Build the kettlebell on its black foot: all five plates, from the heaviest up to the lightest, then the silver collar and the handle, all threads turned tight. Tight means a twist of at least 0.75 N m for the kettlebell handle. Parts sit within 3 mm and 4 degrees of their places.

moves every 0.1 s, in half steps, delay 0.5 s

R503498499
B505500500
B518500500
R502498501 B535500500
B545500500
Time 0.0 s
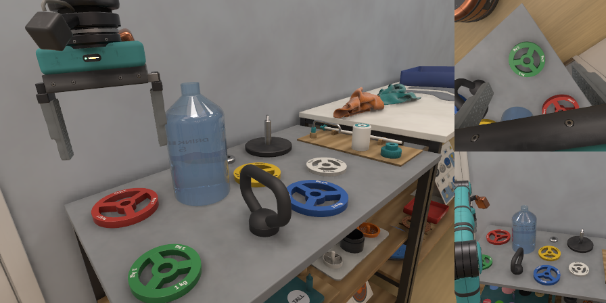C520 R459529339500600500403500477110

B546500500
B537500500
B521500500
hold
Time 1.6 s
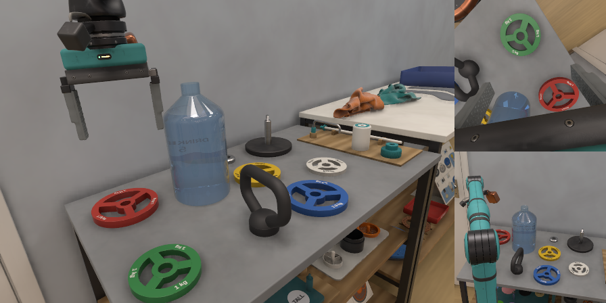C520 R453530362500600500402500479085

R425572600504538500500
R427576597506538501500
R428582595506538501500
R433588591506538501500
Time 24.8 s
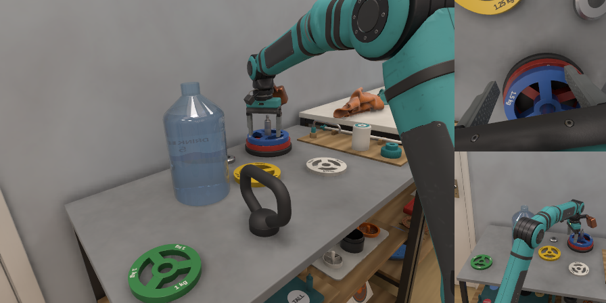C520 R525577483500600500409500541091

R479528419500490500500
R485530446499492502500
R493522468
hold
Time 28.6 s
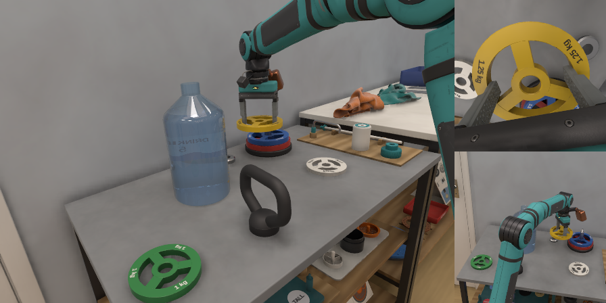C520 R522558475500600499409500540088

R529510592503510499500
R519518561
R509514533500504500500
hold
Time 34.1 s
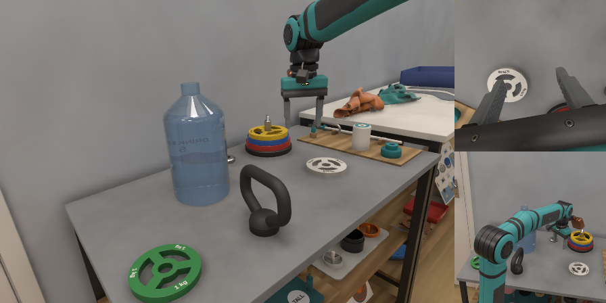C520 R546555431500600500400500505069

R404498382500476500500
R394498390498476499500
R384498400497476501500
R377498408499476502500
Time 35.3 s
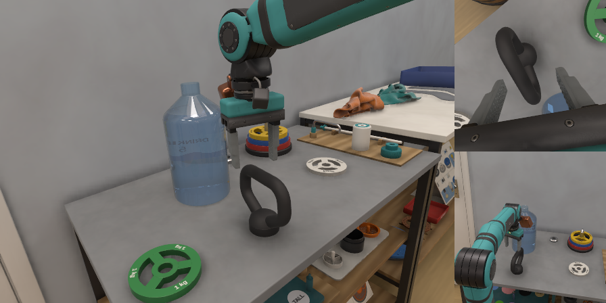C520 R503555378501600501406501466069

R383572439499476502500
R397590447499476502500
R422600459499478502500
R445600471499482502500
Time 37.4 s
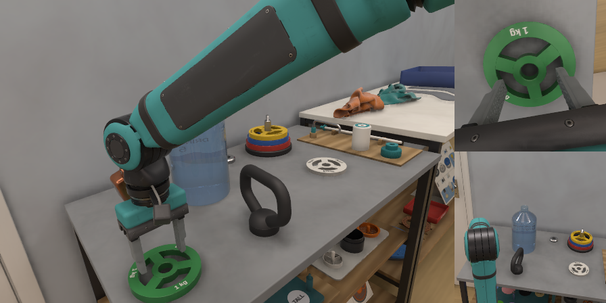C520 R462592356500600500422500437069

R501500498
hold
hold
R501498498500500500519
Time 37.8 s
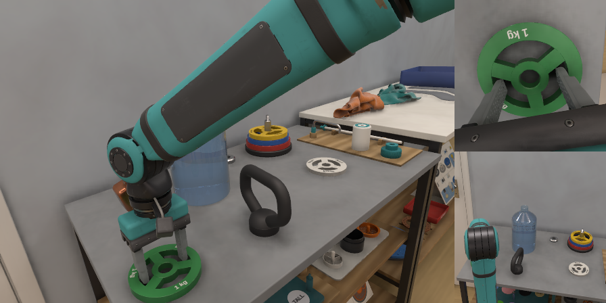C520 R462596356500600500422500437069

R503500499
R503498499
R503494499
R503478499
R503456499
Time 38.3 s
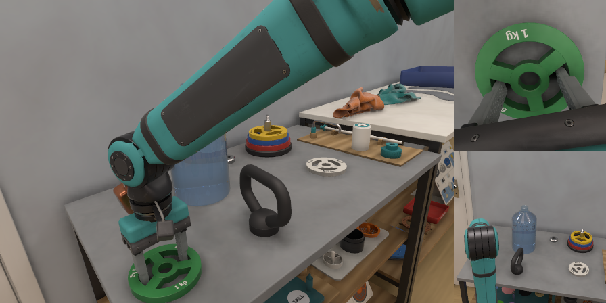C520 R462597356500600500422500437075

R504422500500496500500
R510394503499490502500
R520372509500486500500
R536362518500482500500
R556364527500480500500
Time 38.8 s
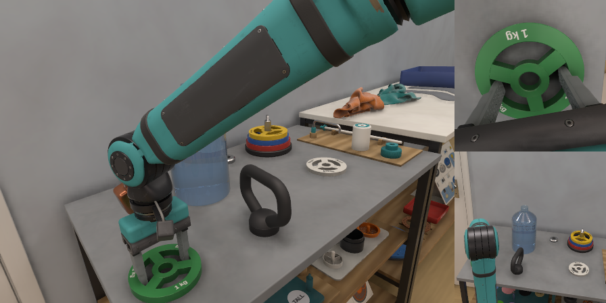C520 R462594356500600500422500437075

R577374539500478500500
R594392548500478500500
R609410554500478500500
R620426560502478501500
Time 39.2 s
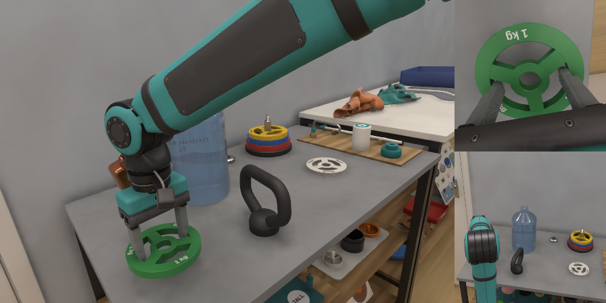C520 R464579358500600500426500432075

R627442564502478501500
R632456567500478500500
R634468568500478500500
R635476569500478500500
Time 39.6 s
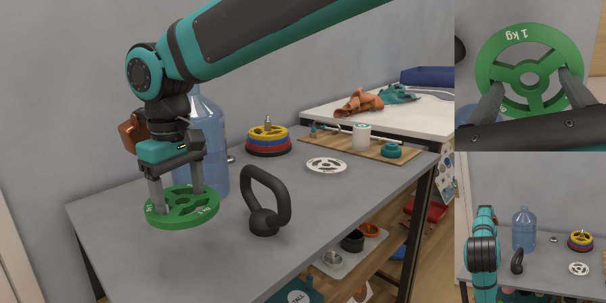C520 R477562364500600499435500424075

R635482569501478498500
R635486574501478498500
R631492581501478498500
R626492587501478498500
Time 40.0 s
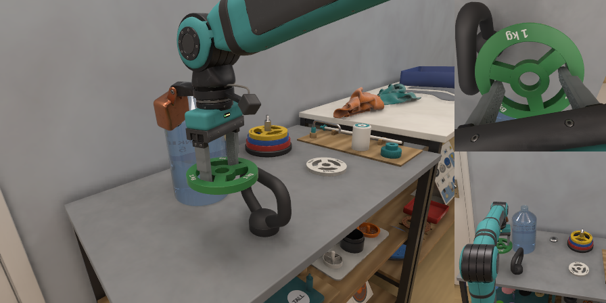C520 R496556375500600499445499417075

R619494594501480498500
R610492603501480498500
R599492613500478500500
R587492622500478500500
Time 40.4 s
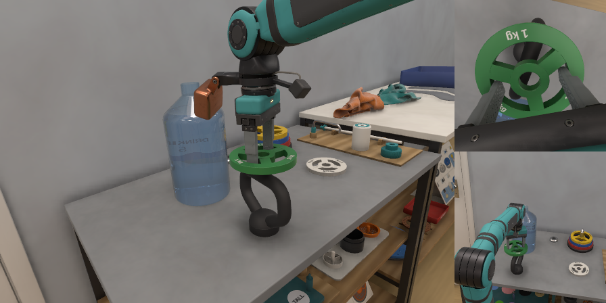C520 R519554388500600499457499410075

R576494630500478500500
R562494638501478498500
R550494643503478499500
R534492648503478499500
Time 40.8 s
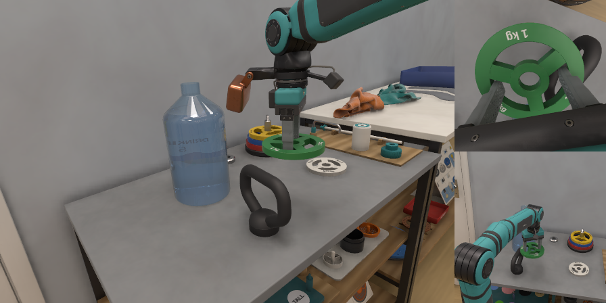C520 R533554402500600499466499406075

R520492649501478498500
R505492650501478498500
R494494650501478498500
R485494650500478500500
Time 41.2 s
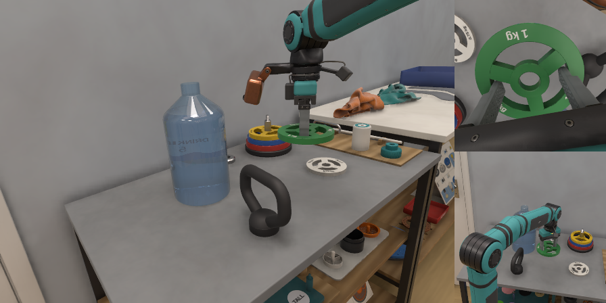C520 R544554426499600499479499402075

R479494649500478500500
R472494647502478501500
R471496646503478499500
R467496644503478499500
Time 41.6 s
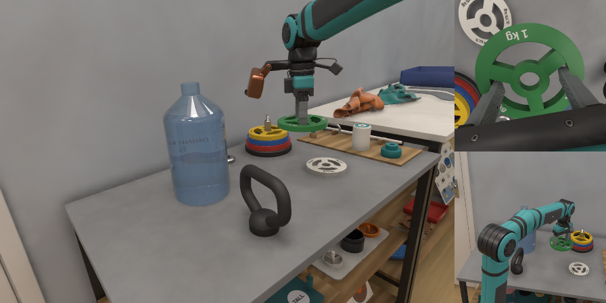C520 R545554446500600499489499401075

R467498644501478498500
R467500644500478500500
R468502643500480500500
R471504630502482501500
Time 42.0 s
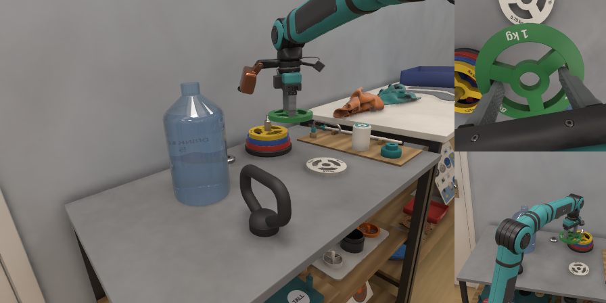C520 R542554469500600499501499400075

R474508616502484501500
R481512588502486501500
R487512564500488500500
R493508537
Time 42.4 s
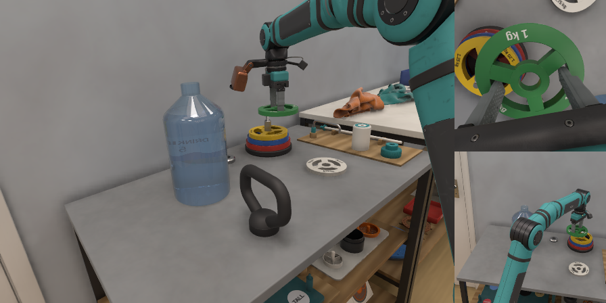C520 R536555492500600499513499401075

hold
hold
hold
R499492497
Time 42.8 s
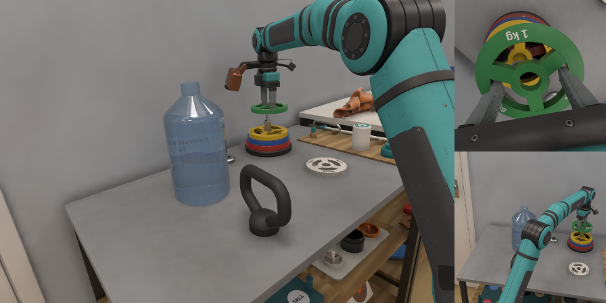C520 R532558509500600499522499403075

hold
hold
hold
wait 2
R501508498503500499500
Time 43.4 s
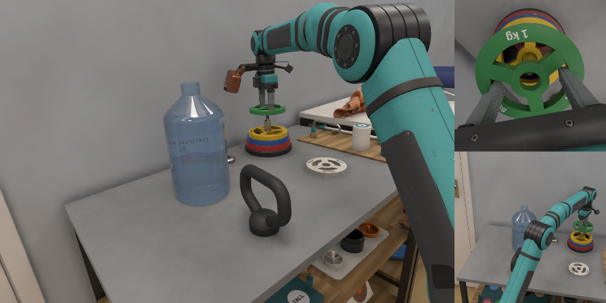C520 R532559511500600499523499403075

R501526498
R501540498
R499546497503500499500
R499544497
R499540497
R501538498
R501534498
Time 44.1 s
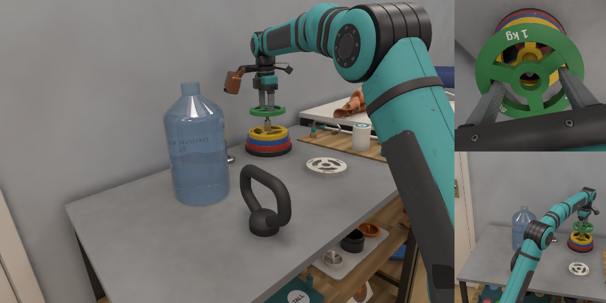C520 R532562511500600500523500403075

R501530498
R501522498
R501512498
R500506496
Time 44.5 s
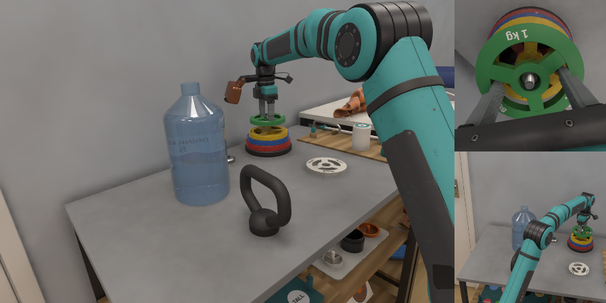C520 R532570511500600501523501403075

R500500496
R499496497
hold
hold
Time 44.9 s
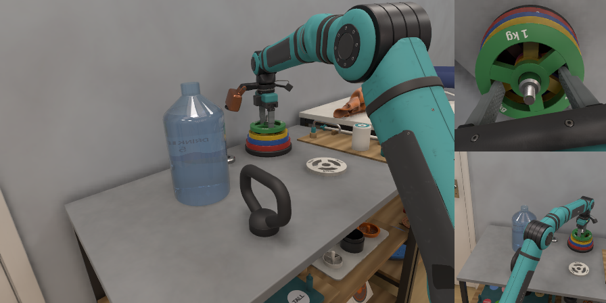C520 R532576511500600501523501403075

hold
R501496498503500499495
hold
hold
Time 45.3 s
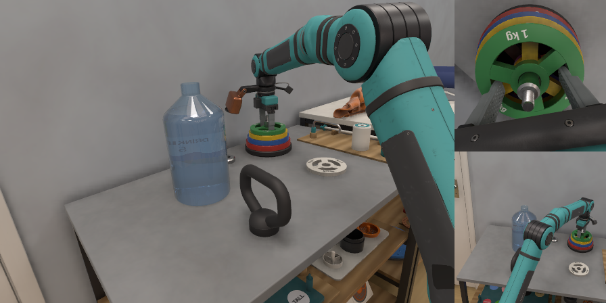C520 R532578510500600501523501403075

R500494500
R500482500
R501460498500502500500
R504434493500506500500
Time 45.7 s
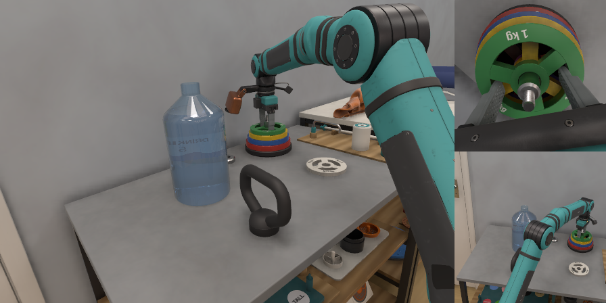C520 R532577510501600500523500403070

R511412485499510502500
R525398468500514500500
R544398447500516500500
R564418423500518500500
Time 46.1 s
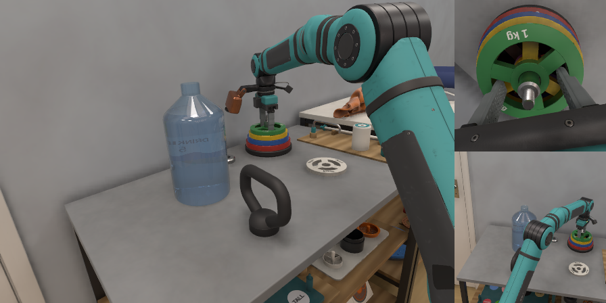C520 R532576511501600501523501403070

R579446404500520500523
R588478391499520502500
R593498387500520500500
R594512385500520500500
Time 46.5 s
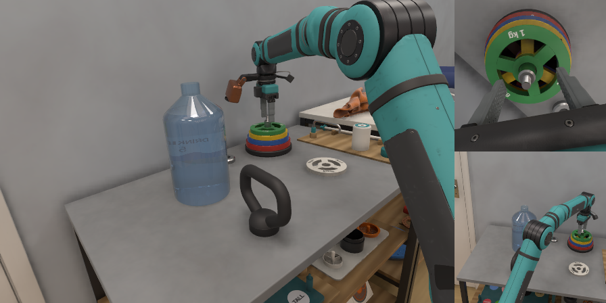C520 R535562507501600501517501401070

R593524387500518500500
R592540389498518499500
R586556395498518499500
R576578405498520499500
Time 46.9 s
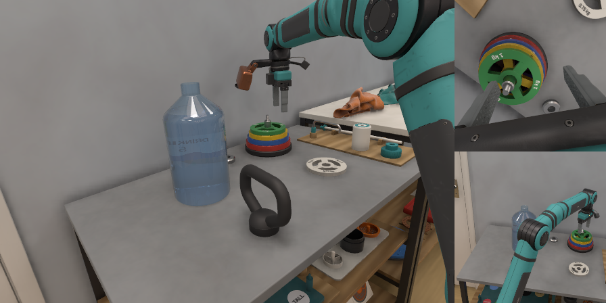C520 R546556494500600501508501400093

R564594419500520500500
R549602438500518500500
R532600459500516500500
R519584474500512500500
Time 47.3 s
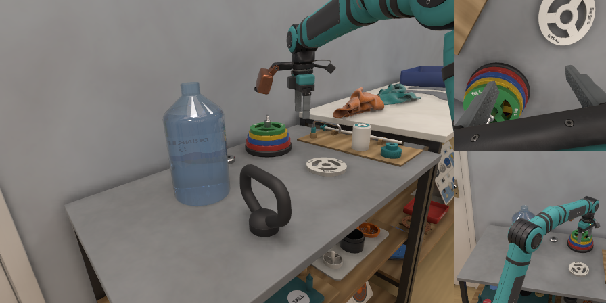C520 R561560477500600501497501400093

R510568487500510500500
R504542493
hold
hold
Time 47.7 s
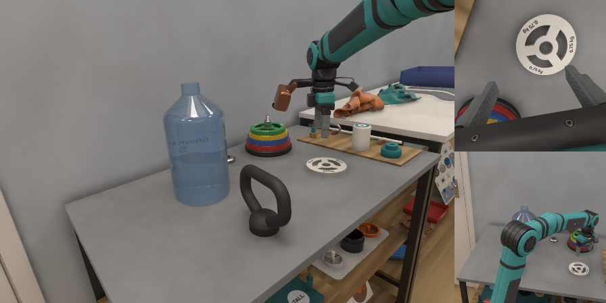C520 R571574465500600501487501401093

hold
hold
R497516496
R496534495499500502500
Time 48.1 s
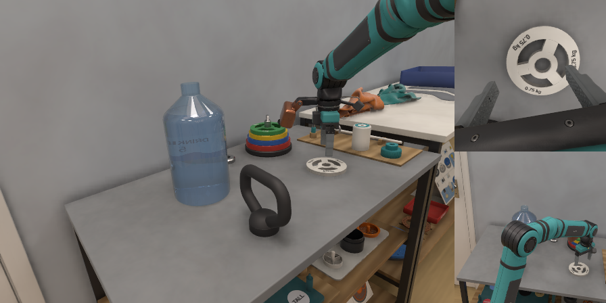C520 R573585463500600500482500402093

R496550495
R497552496
R497544496
R499532497
R499518497
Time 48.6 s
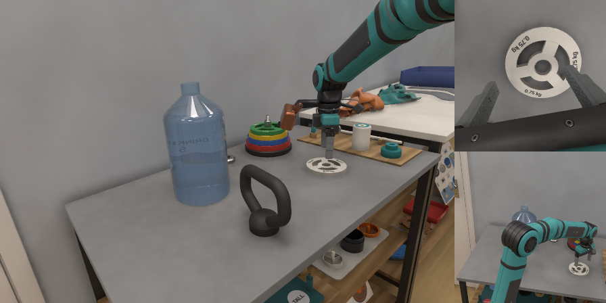C520 R573587463500600501482501402093

hold
R499502497
R499500497500500500460
R499498497500500500460
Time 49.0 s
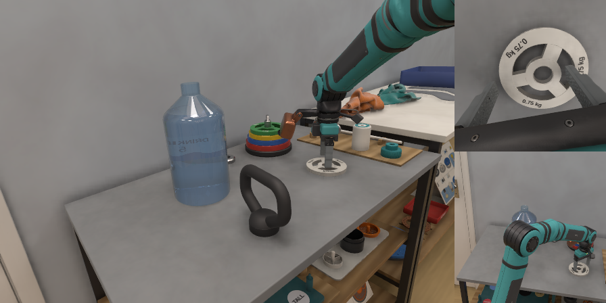C520 R572595462499600500482500402093

R499498497500500500460
R499498497500500500490
R499498497500500500490
R500498500500500500490
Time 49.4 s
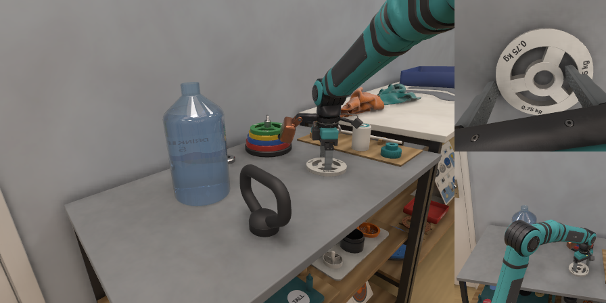C520 R572597462499600500482500402093

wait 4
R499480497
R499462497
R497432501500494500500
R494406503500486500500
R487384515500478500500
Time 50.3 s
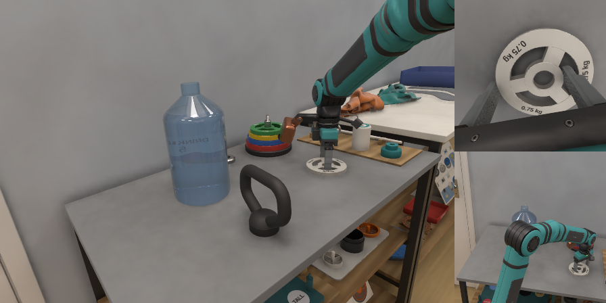C520 R572597462499600500482500402086

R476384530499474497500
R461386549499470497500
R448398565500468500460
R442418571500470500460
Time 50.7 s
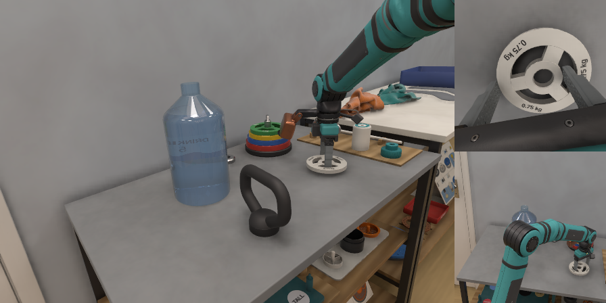C520 R572587463499600500486500401086

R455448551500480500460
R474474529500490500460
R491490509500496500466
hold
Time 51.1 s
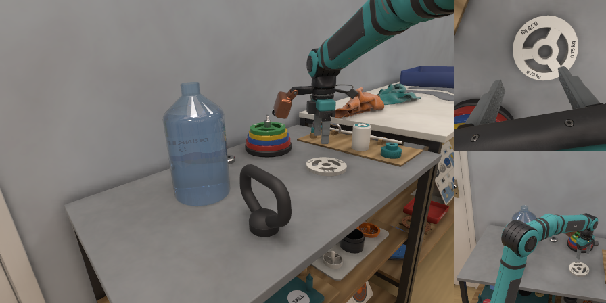C520 R567572469500600500499500400075

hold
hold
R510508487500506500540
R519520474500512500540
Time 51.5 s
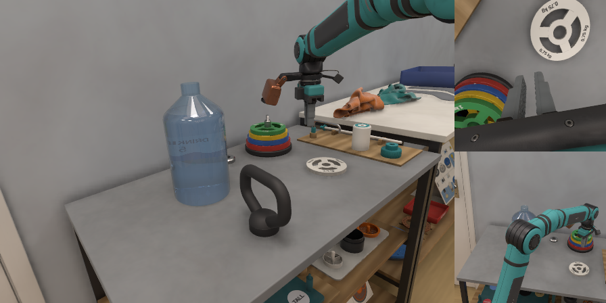C520 R562565476500600500508500400000

R534540455500520500540
R546556443502526501540
R549572438502530501540
R546576443502530501523
R531572458500526500500
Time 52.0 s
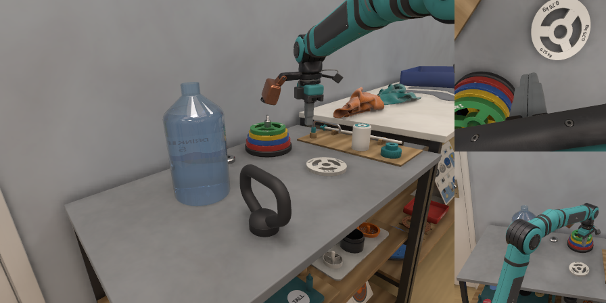C520 R562566475500600500507500400021

R520560472500520500500
R511540485
R504520493
hold
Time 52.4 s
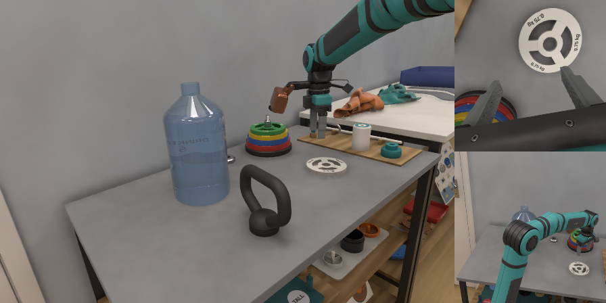C520 R569577466500600500492500400094

hold
hold
R498516499
R498536499501502498500
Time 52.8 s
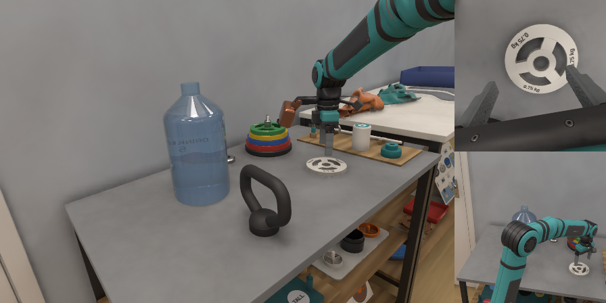C520 R572585463500600500483500401094

R500552500
R501554498
R501546498500500500500
R499534497
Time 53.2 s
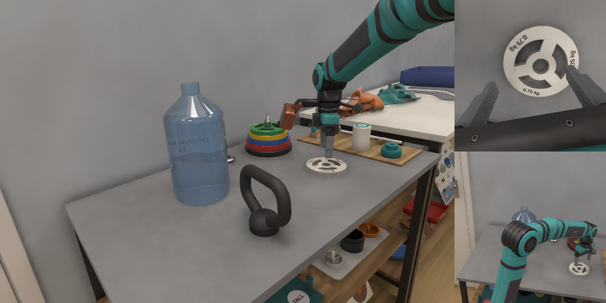C520 R572586463500600500483500401094

R498520499
hold
R499502497
R499498497500500500460
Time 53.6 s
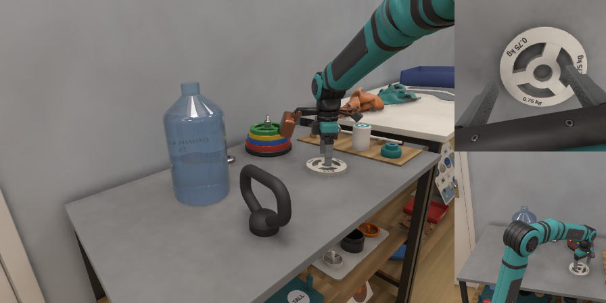C520 R572594463500600500482500402094

R499498497500500500460
R499498497500500500460
R501498498500500500490
R501498498500500500490
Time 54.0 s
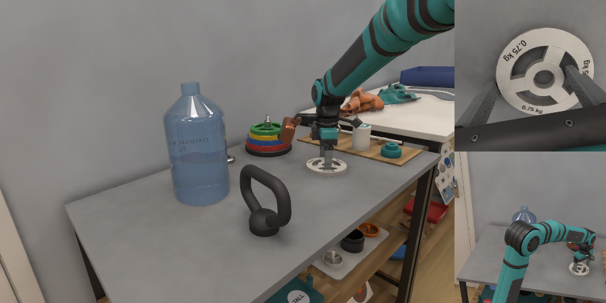C520 R572597463500600500482500402094

R501498498500500500490
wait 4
R498478499
R498456499500498500500
R496422503500492500500
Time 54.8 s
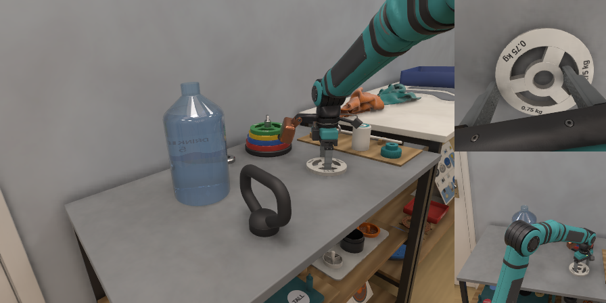C520 R572597463500600500482500402086

R492392507500484500500
R480370523500474500500
R465364542500468500500
R448372565500466500500
R433388582500466500500
R420410597498464499500
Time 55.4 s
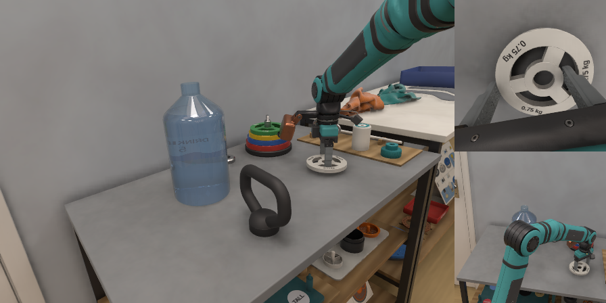C520 R572589463500600501486501401086

R413430607500464500500
R407448613500464500500
R405460616500464500500
R404472618500464500500
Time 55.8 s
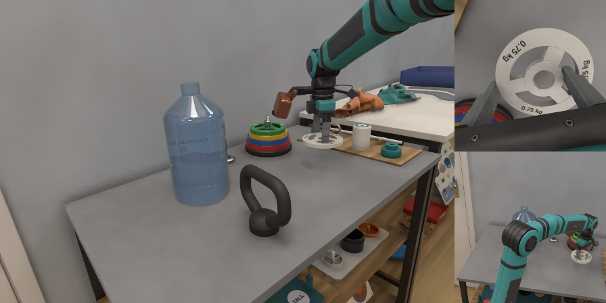C520 R567571470500600501501501400086

R404480618500464500500
R411488610500468500500
R418492596500470500500
R435496578500476500500
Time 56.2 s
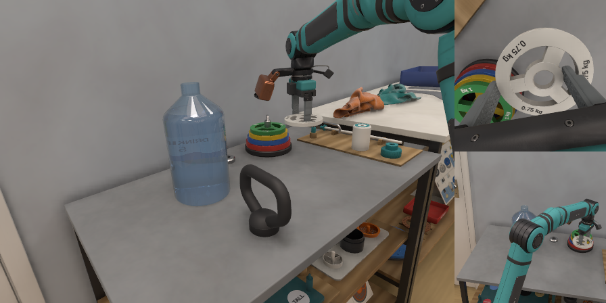C520 R553561487500600500520500402086

R452498558500482500500
R470498533
R486496517
R495494504500498500500
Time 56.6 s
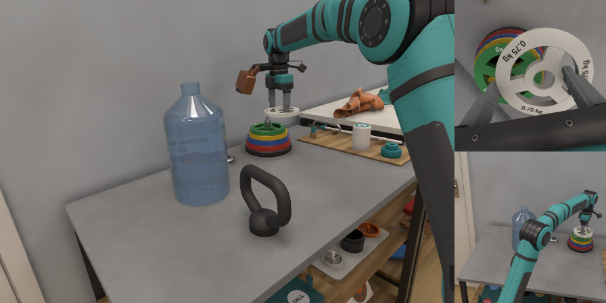C520 R538559505500600500538500408086

hold
hold
hold
R501512498
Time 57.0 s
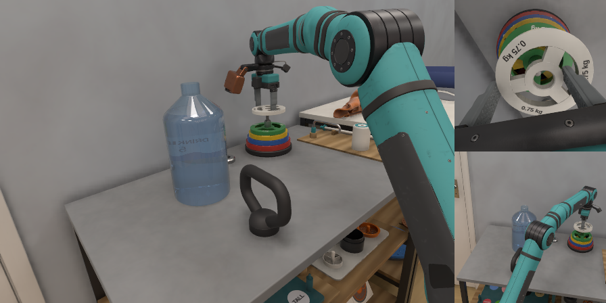C520 R531559514500600500547500412086

R502528497
R502544497
R502546497
R502542497
R501536498
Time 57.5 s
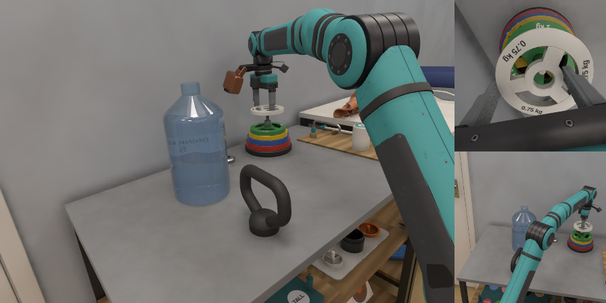C520 R530560515500600500548500412086

R501530498
R501522498
R499516497
R499510497
